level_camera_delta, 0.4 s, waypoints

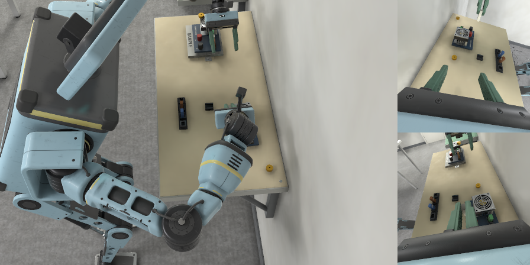R 65 1135 888, -10 58 81, 99 0 12, 9. L 60 1152 1162, 10 58 -81, -99 0 -12, 68. Base. Camera 1272, -2 82 57, 100 3 0

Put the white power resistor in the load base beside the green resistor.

R556551479500504500491 L500500500500500500500 B500500500
